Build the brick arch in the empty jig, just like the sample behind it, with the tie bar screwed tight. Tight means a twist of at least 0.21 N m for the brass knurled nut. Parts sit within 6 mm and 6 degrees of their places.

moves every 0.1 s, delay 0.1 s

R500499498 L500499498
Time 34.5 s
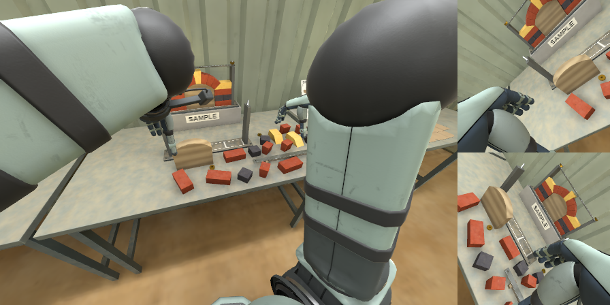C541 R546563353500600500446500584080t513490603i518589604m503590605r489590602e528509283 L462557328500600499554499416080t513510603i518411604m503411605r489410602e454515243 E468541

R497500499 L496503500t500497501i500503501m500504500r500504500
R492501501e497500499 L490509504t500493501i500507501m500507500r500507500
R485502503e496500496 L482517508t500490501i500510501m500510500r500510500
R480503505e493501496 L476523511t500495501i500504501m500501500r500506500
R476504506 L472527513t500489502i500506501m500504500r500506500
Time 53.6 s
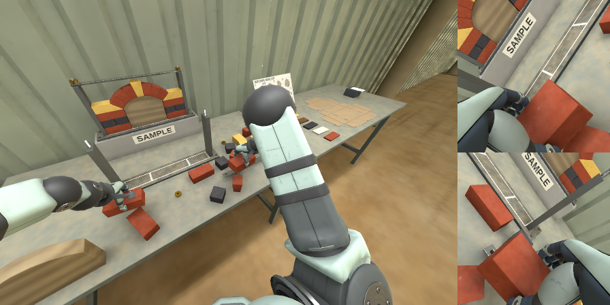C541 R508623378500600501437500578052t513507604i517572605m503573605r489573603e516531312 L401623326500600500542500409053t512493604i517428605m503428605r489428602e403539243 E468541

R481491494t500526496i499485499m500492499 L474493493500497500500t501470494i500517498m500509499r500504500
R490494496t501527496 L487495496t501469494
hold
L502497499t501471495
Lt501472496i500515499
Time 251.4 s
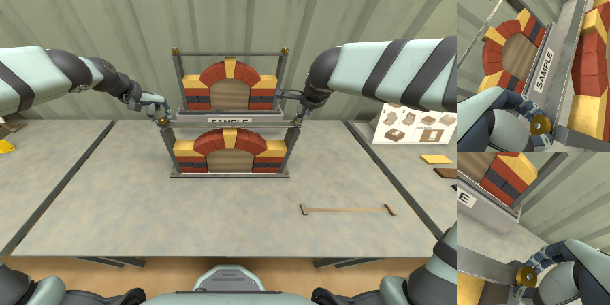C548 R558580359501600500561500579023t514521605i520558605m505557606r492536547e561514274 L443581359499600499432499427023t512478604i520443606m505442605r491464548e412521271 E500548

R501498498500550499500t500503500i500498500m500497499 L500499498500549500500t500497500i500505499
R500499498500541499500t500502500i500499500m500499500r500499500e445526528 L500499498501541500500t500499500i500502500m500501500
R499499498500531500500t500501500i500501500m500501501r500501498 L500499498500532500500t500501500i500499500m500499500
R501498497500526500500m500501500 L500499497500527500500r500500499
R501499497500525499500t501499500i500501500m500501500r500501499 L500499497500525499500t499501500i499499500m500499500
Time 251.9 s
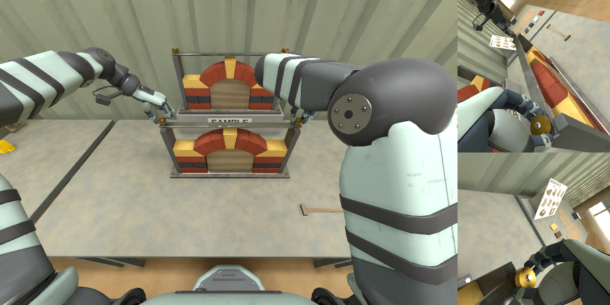C548 R558579358500600500598500518026t513520605i520559605m505558606r492536547e536527288 L443580359499600500401499490026t513479604i520442606m505440605r491464548e415531284 E500548

R499499498500515500500i500502500e476536520 L500498498500516499500t499501500i500499500m500499500
R499500499t501498500i500504500m500503500 L501498499500506500500t500503500i500497500m500498500
R503500497500492500500t500494500i500506500m500507500r500499502e510488495 L502498497500493500500t500506500i500493499m500494500r500501502
R503500496500482500500t499495500m500507499r500498505 L502498497500483500500i500493499r500501504
R502498496500478500500i500502500m500505499r500498506 L501498497501478500500i500496499m500497500r500501504
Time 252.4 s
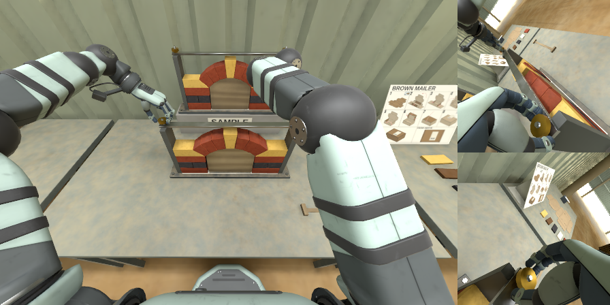C549 R558579358500600499599500517036t514515605i520565605m505564606r492535549e536527288 L443580358500600499400500492036t512484604i520435606m505435605r491465549e415531284 E500548

R501499498500477500500m500501500r500498505 L501499498501477500500r500501505
R501501499500471500500m500499500r500500504 L501500499500471500500i500501500m500502500r500501504
R501501500500459500500r500500503 L502501500500460500500i500501500
R501500499501451501500 L502500499500453501500m500501500r500500502e497483475
R501500497501449501500 L502499497500451501500
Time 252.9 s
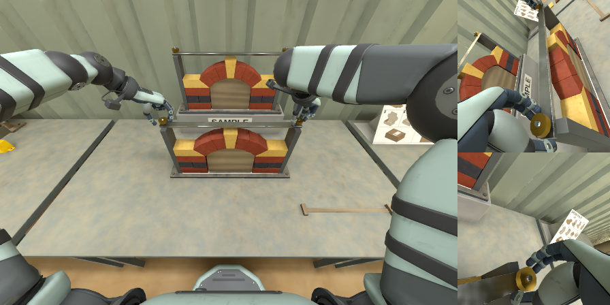C548 R558579358501600500558499582038t513514605i520565605m505565605r492534555e559514275 L443580359499600499434499425038t512486604i520435605m505435605r491466555e412522272 E500548

R501500498500449501500 L502499498500450500500
R501500500500449500500e553507486 L501500500500450500500
R502501501500448500500 L500500501500450501500
R502501500500449501500 L501499501500451501500
R502500499500449501500 L501499500500450500500
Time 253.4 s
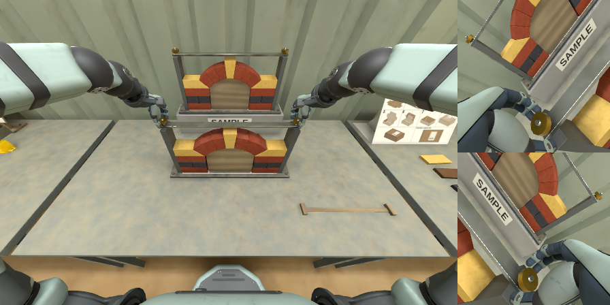C548 R557579359501600501473499596038t513514605i520565605m505565605r492534555e585517268 L442581359499600498514498401038t512486604i520435605m505435605r491466555e425514269 E500548

R502499499500449500500 L501499499501449500500
R501499499500449500500t499504500i500496500m500496500 L500500499500449501500t500497500i500504500m500504500
R500500499500449500500t499506500i500495500m500495500 L499501500500450500500t500495500i500505500m500505500
R499501500500453500500i500495500m500495500 L499501500500454500500i500505500m500505500
R499500499500459500500t500506500i500495500m500495500 L499501499499459500500t500496500i500505500m500505500e553533529
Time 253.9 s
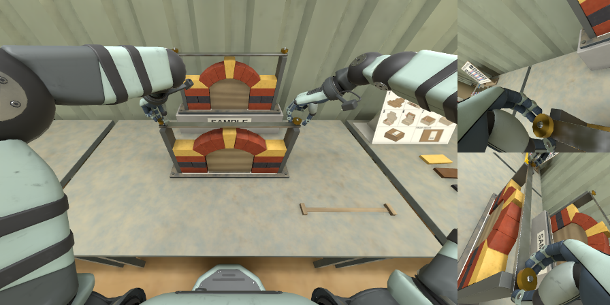C548 R557579359500600502403499525028t512519605i520560605m505560605r492534555e588528279 L442581359500600499592500461029t512482604i520440605m505440605r491466555e453519282 E500548

R498499498500463500500t501506499m500497499 L499500497500463500500t500499500i500501500m500501500
R498499497500475499500t501514496i499493498m500493497r500500498 L501499497501476500500t501490498i499504499m500504498r500500499
R498500497499490499500t501514496m500494498 Lt502479494i499509497m500508496r500500497
Rt501513496i499492498m500493498r500500497 L498499497500499500500t503473490i498514496m499514495
Rt501515496i499492498 Lt502481494i499511497m499511497
